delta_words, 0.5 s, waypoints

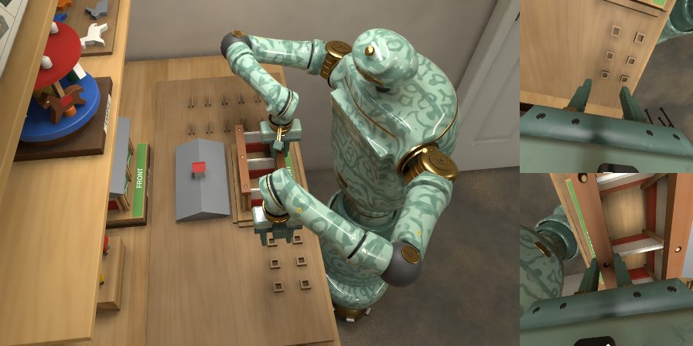R 55 1042 861, 0 100 0, -99 0 -11, 25. L 37 986 541, 0 100 -1, 99 1 12, 50. Base. Camera 1193, 0 80 60, 100 0 0

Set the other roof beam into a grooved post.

R down 5 tipaway 0 close 10 L left 1 down 1 away 1 tipaway 1 B500500500
